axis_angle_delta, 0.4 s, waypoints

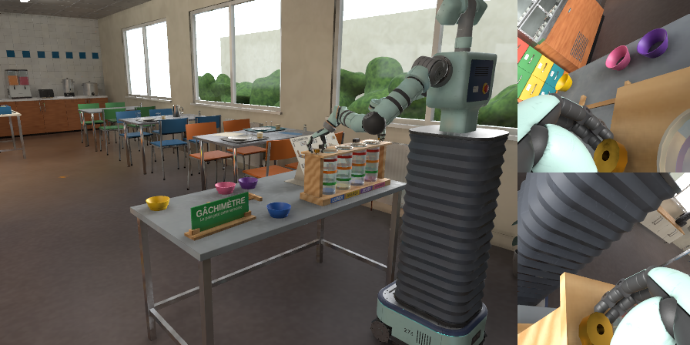R 443 -137 264, 0 2 -100, -76 66 1, 37, tips 12 15 104, 18 64 105, 3 64 105. L 450 392 263, 0 0 -100, -75 -66 0, 37, tips 12 -15 105, 18 -64 105, 3 -64 105. Base. Camera -754 1767 621, 74 -62 -25, -64 -77 -1

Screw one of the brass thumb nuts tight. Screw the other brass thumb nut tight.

right rotation: -0.02 0.00 1.00 47.6; gripper: 3.7; thumb: 0.0 0.0 0.0; index: 0.0 0.0 0.0; middle: 0.0 0.0 0.0
left rotation: 0.02 -0.03 1.00 9.5; gripper: 3.7; thumb: 0.0 0.0 0.0; index: 0.0 0.1 0.0; middle: 0.0 0.0 0.0
base: 0.0 0.1 0.0
